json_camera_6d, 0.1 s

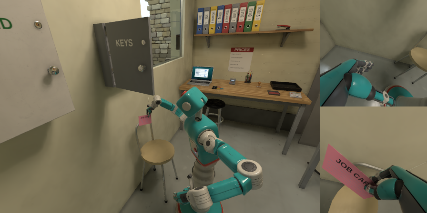R -98 80 1220, -15 99 6, -61 -14 78, 0, tips 11 25 82, 16 34 83, 5 35 82, -6 27 41, -14 27 36. L 102 387 685, 16 21 96, 89 -45 -5, 63, tips 10 8 81, 14 -69 82, 3 -70 83, -8 -70 80, -19 -69 68. Camera 1427, -4 -91 -42
{"right": {"position": [-0.098, 0.080, 1.220], "rotation": [-0.776, -0.077, -0.626, -0.614, -0.137, 0.777], "gripper": 0.000, "thumb": [0.011, 0.025, 0.082], "index": [0.016, 0.034, 0.083], "middle": [0.005, 0.035, 0.082], "ring": [-0.006, 0.027, 0.041], "little": [-0.014, 0.027, 0.036]}, "left": {"position": [0.102, 0.387, 0.685], "rotation": [-0.423, -0.867, 0.264, 0.891, -0.451, -0.053], "gripper": 0.063, "thumb": [0.010, 0.008, 0.081], "index": [0.014, -0.069, 0.082], "middle": [0.003, -0.070, 0.083], "ring": [-0.008, -0.070, 0.080], "little": [-0.019, -0.069, 0.068]}}

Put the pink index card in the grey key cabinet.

{"right": {"position": [-0.134, 0.057, 1.189], "rotation": [-0.698, 0.086, -0.711, -0.702, -0.278, 0.656], "gripper": 0.000, "thumb": [0.011, 0.030, 0.080], "index": [0.015, 0.031, 0.083], "middle": [0.004, 0.035, 0.082], "ring": [-0.006, 0.027, 0.041], "little": [-0.014, 0.027, 0.036]}, "left": {"position": [0.101, 0.387, 0.685], "rotation": [-0.423, -0.867, 0.263, 0.891, -0.451, -0.053], "gripper": 0.063, "thumb": [0.010, 0.008, 0.081], "index": [0.014, -0.069, 0.082], "middle": [0.003, -0.070, 0.083], "ring": [-0.008, -0.070, 0.080], "little": [-0.019, -0.069, 0.068]}}
